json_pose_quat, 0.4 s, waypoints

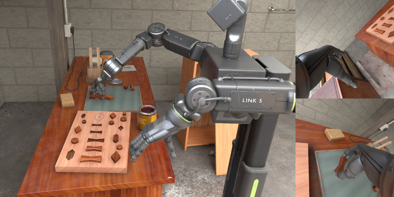R 597 -288 79, 1 -1 -100, 70 -71 1, 48, tips 13 9 105, 20 69 106, 5 69 105, -9 35 48, -18 35 43. L 353 446 272, 0 0 -100, -100 0 0, 81, tips 13 10 103, 18 -89 104, 3 -90 105, -11 -90 102, -24 -88 86. Base. Camera 393 1040 720, -3 -90 -44, -100 1 4
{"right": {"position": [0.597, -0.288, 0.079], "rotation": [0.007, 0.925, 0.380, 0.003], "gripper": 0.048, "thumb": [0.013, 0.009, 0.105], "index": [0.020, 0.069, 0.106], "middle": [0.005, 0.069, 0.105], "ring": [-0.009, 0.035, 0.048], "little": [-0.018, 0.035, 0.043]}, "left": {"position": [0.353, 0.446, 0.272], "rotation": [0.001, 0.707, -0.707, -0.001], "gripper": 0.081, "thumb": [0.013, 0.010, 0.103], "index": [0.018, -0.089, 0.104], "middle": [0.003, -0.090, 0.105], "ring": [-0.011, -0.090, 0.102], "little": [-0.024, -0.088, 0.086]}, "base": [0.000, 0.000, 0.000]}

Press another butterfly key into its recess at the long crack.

{"right": {"position": [0.588, -0.178, 0.078], "rotation": [0.002, 0.850, 0.526, 0.001], "gripper": 0.033, "thumb": [0.013, 0.021, 0.103], "index": [0.019, 0.063, 0.105], "middle": [0.005, 0.064, 0.104], "ring": [-0.009, 0.036, 0.047], "little": [-0.018, 0.034, 0.044]}, "left": {"rotation": [0.002, 0.707, -0.707, 0.000]}}
